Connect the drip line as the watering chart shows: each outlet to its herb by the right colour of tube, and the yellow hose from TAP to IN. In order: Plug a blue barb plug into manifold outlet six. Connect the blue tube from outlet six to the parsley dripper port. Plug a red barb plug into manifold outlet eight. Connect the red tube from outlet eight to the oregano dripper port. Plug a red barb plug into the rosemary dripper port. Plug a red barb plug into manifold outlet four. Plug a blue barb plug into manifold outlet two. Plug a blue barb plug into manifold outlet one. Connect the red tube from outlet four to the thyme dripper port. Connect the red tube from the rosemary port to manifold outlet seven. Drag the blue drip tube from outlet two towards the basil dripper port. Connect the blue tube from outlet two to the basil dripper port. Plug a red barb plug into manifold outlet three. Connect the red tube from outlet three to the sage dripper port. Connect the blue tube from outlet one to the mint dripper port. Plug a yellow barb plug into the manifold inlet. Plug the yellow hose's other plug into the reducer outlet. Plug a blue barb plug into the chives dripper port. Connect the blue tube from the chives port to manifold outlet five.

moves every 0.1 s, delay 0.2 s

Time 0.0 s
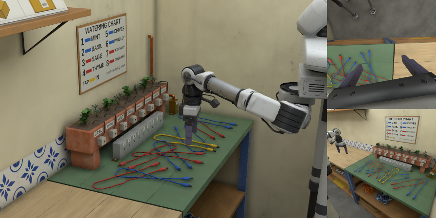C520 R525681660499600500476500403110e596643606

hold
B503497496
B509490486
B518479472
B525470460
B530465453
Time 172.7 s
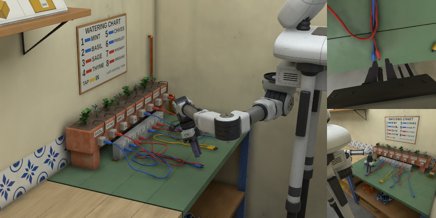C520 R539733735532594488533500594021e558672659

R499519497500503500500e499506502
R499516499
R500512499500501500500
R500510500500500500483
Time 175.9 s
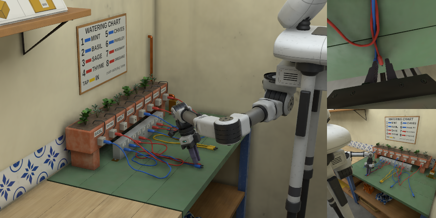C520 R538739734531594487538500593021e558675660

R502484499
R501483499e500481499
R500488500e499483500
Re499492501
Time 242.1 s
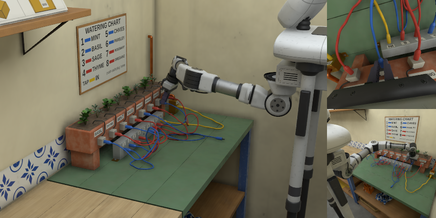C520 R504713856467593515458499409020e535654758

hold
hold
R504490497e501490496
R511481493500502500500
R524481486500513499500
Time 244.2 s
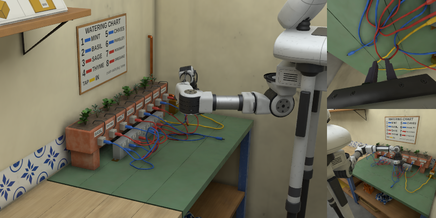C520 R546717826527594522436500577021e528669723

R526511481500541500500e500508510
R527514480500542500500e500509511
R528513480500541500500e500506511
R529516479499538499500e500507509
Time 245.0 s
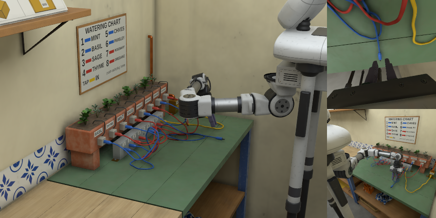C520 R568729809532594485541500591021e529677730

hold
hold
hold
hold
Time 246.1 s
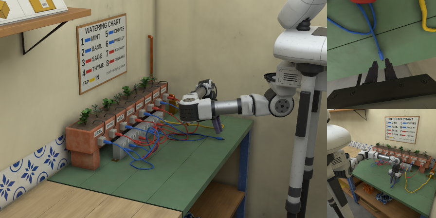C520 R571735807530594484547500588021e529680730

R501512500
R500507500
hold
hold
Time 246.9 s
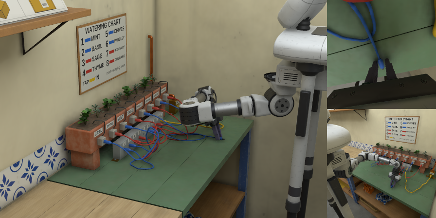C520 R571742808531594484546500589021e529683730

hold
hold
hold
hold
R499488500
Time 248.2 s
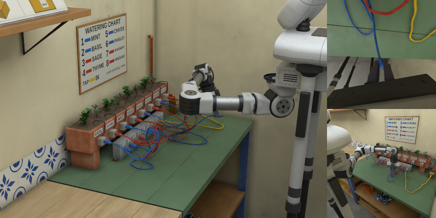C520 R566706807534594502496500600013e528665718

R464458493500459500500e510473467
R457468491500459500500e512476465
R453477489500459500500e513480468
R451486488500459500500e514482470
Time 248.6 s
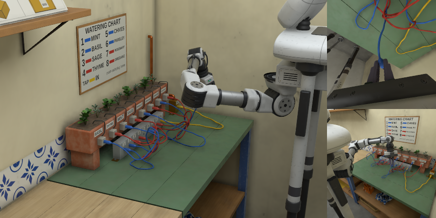C520 R553688804528594520441500581013e532653704

R450492488500459501500e514483474
R449497488499459501500e513484478
R449501488499459501500e511485484
R449506488499459501500e510486487
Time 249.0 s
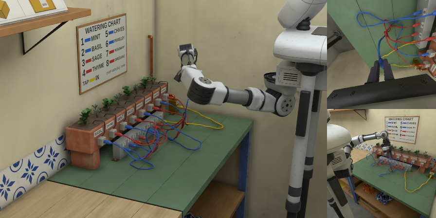C520 R532684800512594532406500535013e537647693

R449511487500459501500e508488492
R450519488500459501500e506489496
R453528488499458501500e503491500
R461541490499459501500e499495506
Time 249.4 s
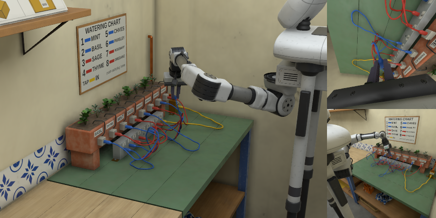C520 R511688795493594534403501477013e540642689

R469552492499460501500e495500510
R479561495500462501500e491506515
R486565497500464501500e488512518
R487563500500471501500e486518521
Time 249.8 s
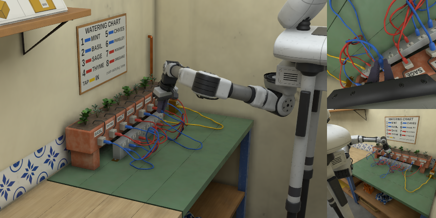C520 R497708792476594524431500427013e539641693

R486556503499480501500e485524523
R485541505499489501500e488523518
R487527505e492516513
R492513504500500500500
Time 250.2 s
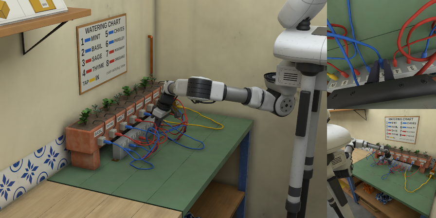C520 R491731793469594514457500410013e533650702

R497504502
hold
hold
hold
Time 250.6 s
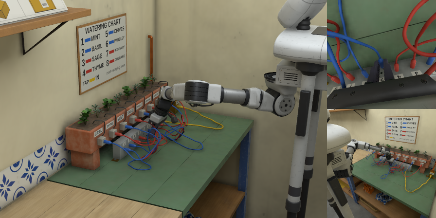C520 R489734794469594514457500409013e533652704

hold
hold
hold
R495501508501499502500
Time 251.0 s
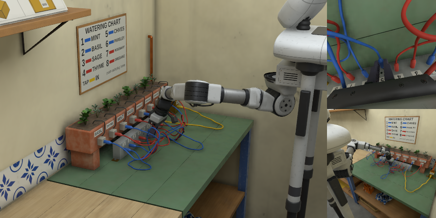C520 R489734794469594514457500410013e533652703

R491501514502499503500
R492501513501499502500
R493500506
R494499503
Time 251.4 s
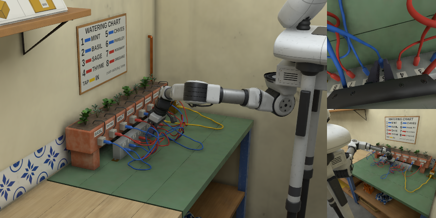C520 R486734798467593515459500409013e532653707

R493500502
R492500504
R490500505
R489500505e499499506
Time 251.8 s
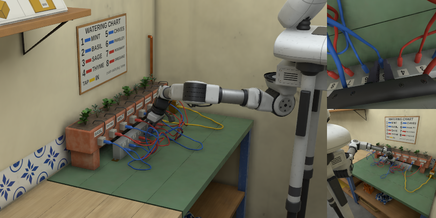C520 R484734799467593515459500409013e531654708

R488500505
R488500505
hold
hold
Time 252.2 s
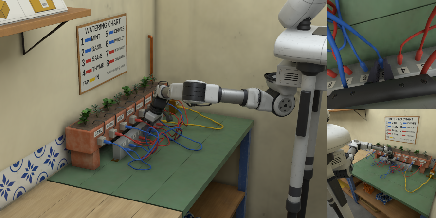C520 R483734800468594514459500409013e531654710

R497500502
R501500500
R502500499
hold
hold
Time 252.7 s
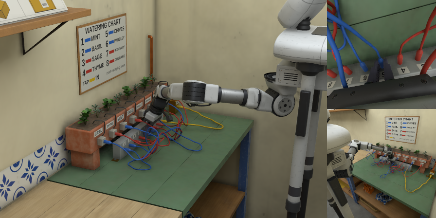C520 R483734800467593515459500409013e531654709

R501500500500500501510
R500500500500500500508
hold
hold
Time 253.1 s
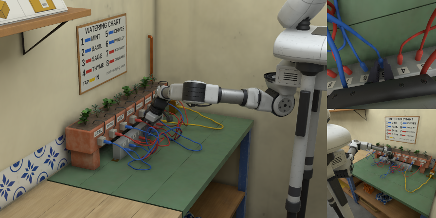C520 R483734800467593515459500409013e531654709

hold
hold
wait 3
R504490499
R509477497
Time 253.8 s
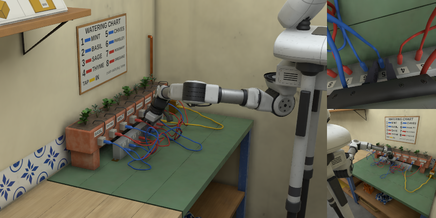C520 R483734800467593515459500409021e531654709

R518461492e510473484
R526451488e514466480
R533446486e515475474
R536445485500500500540e515485471
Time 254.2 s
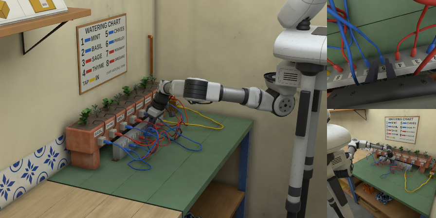C520 R488722798466593515458500409021e534645704

R537446484500500500540e514492471
R537447484500500499540e514491475
R534453486500500499540e509500480
R528461488500500499540e508499485
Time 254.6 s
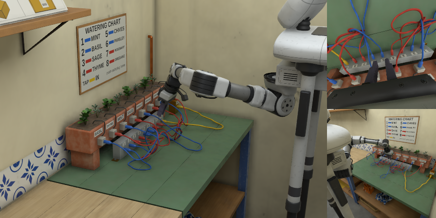C520 R503700791466593516458500409021e540640692

R520472491500500499540e507496490
R514480494500499500540
R508489497500499500540
R503496499500500500536
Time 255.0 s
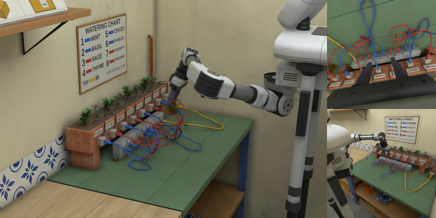C520 R513685786466593516458500409067e543638687

hold
hold
hold
hold
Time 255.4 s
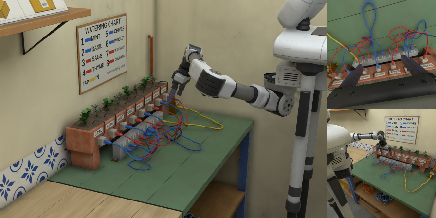C520 R514684785466593516459500409110e543638687

hold
hold
hold
hold
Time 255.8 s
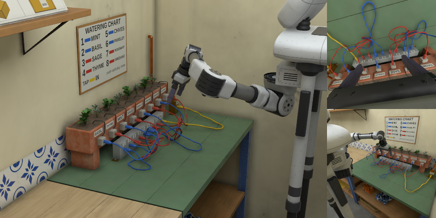C520 R514684785466593516459500409110e543638687

hold
hold
hold
hold
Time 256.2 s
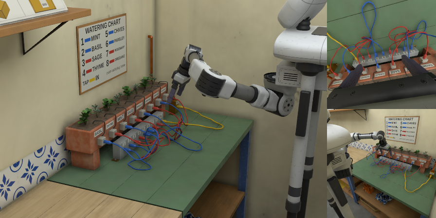C520 R514684785466593516459500409110e543638687

done
